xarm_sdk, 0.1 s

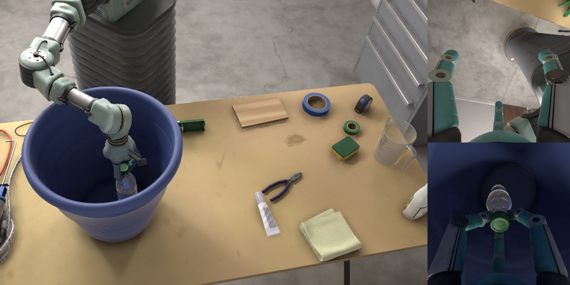R 478 -549 206, 0 0 -100, -55 -83 0, 18, tips 0 -18 145, 19 11 146, -9 6 145. L 337 217 485, 0 0 -100, 0 -100 0, 142, tips 0 82 147, 71 -41 147, -71 -41 147. Camera 1116 -1144 1421, -30 55 -78, 83 55 6
right.set_servo_cartesian([478.4, -549.2, 205.7, -179.7, -0.1, -33.7])
right.set_gripper_position(107)
right.move_thumb(0.0, -18.3, 144.8)
right.move_index(18.6, 11.0, 145.8)
right.move_middle(-9.1, 6.3, 145.4)
left.set_servo_cartesian([336.8, 217.4, 484.7, -179.9, 0.1, 0.1])
left.set_gripper_position(850)
left.move_thumb(0.0, 82.0, 146.6)
left.move_index(71.1, -41.0, 146.5)
left.move_middle(-71.1, -41.0, 146.5)

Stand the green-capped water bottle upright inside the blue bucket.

right.set_servo_cartesian([478.1, -549.9, 203.9, -179.7, -0.1, -33.7])
right.set_gripper_position(22)
right.move_thumb(0.5, -8.8, 140.3)
right.move_index(4.1, 2.0, 137.8)
right.move_middle(2.4, 1.8, 139.4)
left.set_servo_cartesian([336.7, 217.5, 484.7, -180.0, 0.1, 0.1])
